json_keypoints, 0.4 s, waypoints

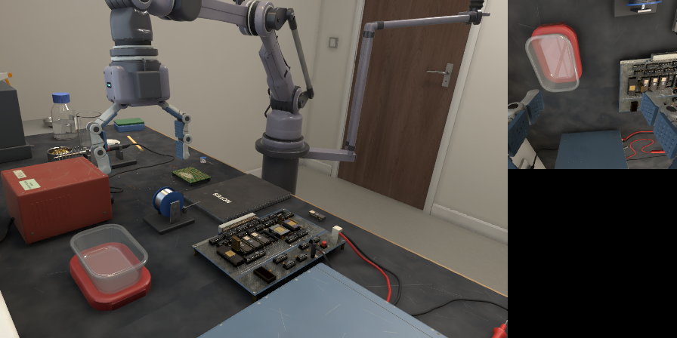R 581 -237 1032, 9 9 -99, -62 78 1, 106. Camera 1088 -69 1237, -93 -1 -37, -4 100 6
{"arm": {"points": [570.7, -247.2, 1151.1, 620.1, -286.2, 1031.1, 541.9, -187.5, 1032.9]}}

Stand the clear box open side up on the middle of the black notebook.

{"arm": {"points": [607.3, -304.4, 1088.2, 663.2, -336.8, 969.1, 574.3, -247.5, 969.7]}}
